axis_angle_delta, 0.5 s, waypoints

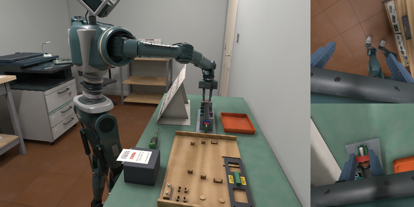R 585 -340 80, -1 0 -100, 64 -77 0, 27. L 367 327 270, 0 0 -100, 0 -100 0, 110. Base. Camera -459 -1138 532, 58 73 -35, 78 -62 -1

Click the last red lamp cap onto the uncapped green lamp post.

right position: -0.2 -0.2 -1.5; rotation: -0.94 -0.02 -0.33 0.8; gripper: 0.0
left position: 0.0 0.0 0.0
base: 0.0 0.0 0.0
